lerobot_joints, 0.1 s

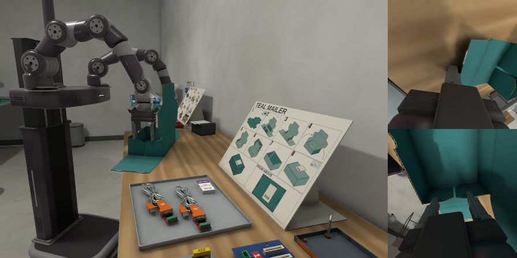R joints -12 42 27 82 -1 30 -84, 477 -101 90, -1 -1 -100, 99 12 -1, 69. L joints 32 58 24 77 36 37 -57, 430 330 16, 4 -38 -92, 11 -92 39, 0. Torso joints 786. Base. Camera 922 -988 355, -24 95 -22, 97 25 3
{"right_j1.pos": -12.1, "right_j2.pos": 41.8, "right_j3.pos": 27.0, "right_j4.pos": 82.1, "right_j5.pos": -1.0, "right_j6.pos": 29.7, "right_j7.pos": -84.0, "right_grip.pos": 74, "left_j1.pos": 32.0, "left_j2.pos": 57.6, "left_j3.pos": 24.3, "left_j4.pos": 77.0, "left_j5.pos": 35.5, "left_j6.pos": 36.7, "left_j7.pos": -57.0, "left_grip.pos": 0, "t1.pos": 785.9, "forward.pos": 0.0, "left.pos": 0.0, "turn_left.pos": 0.0}

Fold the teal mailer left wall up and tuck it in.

{"right_j1.pos": -12.0, "right_j2.pos": 42.9, "right_j3.pos": 27.3, "right_j4.pos": 81.5, "right_j5.pos": -0.5, "right_j6.pos": 28.3, "right_j7.pos": -84.2, "right_grip.pos": 74, "left_j1.pos": 31.5, "left_j2.pos": 55.6, "left_j3.pos": 24.7, "left_j4.pos": 78.0, "left_j5.pos": 39.0, "left_j6.pos": 40.6, "left_j7.pos": -58.8, "left_grip.pos": 0, "t1.pos": 785.1, "forward.pos": 0.0, "left.pos": 0.1, "turn_left.pos": 0.0}
